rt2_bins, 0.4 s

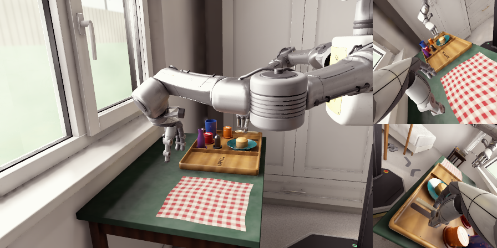R 446 -244 799, 1 0 -100, 2 100 0, 0, tips 18 40 122, 19 64 123, 7 48 70, -11 45 62. L 633 297 903, 0 -1 -100, 5 100 -1, 83, tips 11 -2 134, 26 -100 136, 7 -101 135, -11 -43 71. Base. Camera 358 1071 1242, 27 -92 -29, -96 -27 -5

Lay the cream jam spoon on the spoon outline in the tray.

0 127 128 115 128 128 128 254 128 128 128 128 128 128 128 128 128 128 128 128 128 128 128 128 128 128 52 128 128 128 128 128 128 128 128 128 128 128 128 128 128 128
